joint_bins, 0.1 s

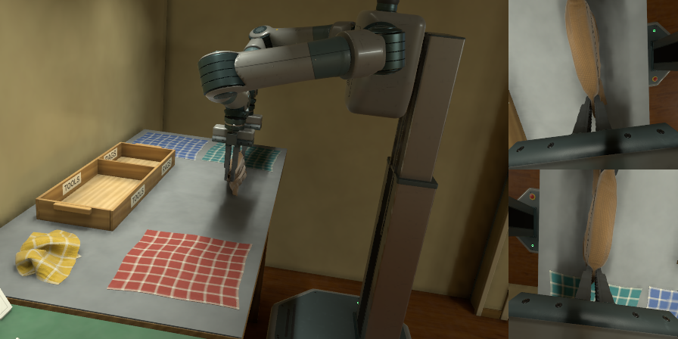R joints 83 30 -117 118 69 -67 4, 466 -122 53, 0 0 -100, 100 -1 0, 8. L joints 79 27 -111 116 68 -72 4, 467 88 52, 0 0 -100, -100 1 0, 8. Torso joints 801. Base. Camera 254 1526 604, 9 -94 -34, -99 -13 10

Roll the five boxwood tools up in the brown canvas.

130 128 129 128 131 127 127 16 130 128 129 128 131 127 127 15 128 128 128 128
